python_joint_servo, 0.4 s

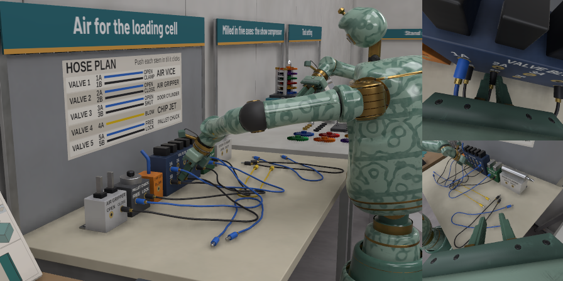R joints 128 100 -105 102 -77 86 -79, 432 -440 268, 44 63 -64, 82 -58 -1, 28. L joints 92 29 -101 76 -141 64 45, 687 188 53, 55 1 -83, 1 -100 0, 14. Torso joints 275. Base. Camera -97 1745 532, 39 -90 -20, -92 -40 0
right.servo_j([2.241, 1.753, -1.829, 1.787, -1.350, 1.509, -1.374])
right.gripper.move(0.028)
left.servo_j([1.608, 0.510, -1.763, 1.318, -2.459, 1.113, 0.779])
left.gripper.move(0.014)
torso.move(0.275)
base.move(0.000, 0.000, 0.000)

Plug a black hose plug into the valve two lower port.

left.servo_j([1.606, 0.520, -1.762, 1.337, -2.488, 1.106, 0.805])
left.gripper.move(0.033)
base.move(0.001, 0.000, -0.001)
